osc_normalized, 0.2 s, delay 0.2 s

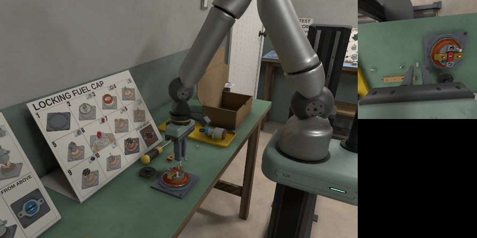R 220 -344 847, 0 0 -100, 100 0 0, 20. Base. Camera 915 37 1327, -80 -44 -40, -49 87 1

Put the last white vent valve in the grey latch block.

[0.000, 0.000, -0.019, 0.000, 0.000, 0.000, 0.65, 0.000, 0.000, 0.000]
